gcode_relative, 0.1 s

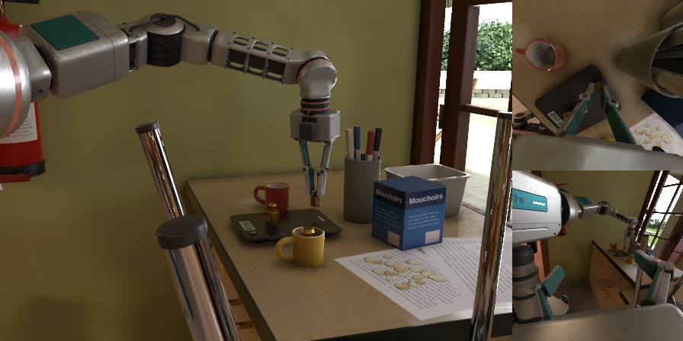R 467 -67 272, -39 92 -7, 85 39 37, 144. L 473 800 86, 0 8 -100, 100 1 0, 14. Camera 970 -325 421, -49 84 -23, 86 50 0

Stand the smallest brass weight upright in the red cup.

T2 G91 G1 X-13.1 Y4.7 Z9.7 A0.2 B0.0 C3.2 S9.2
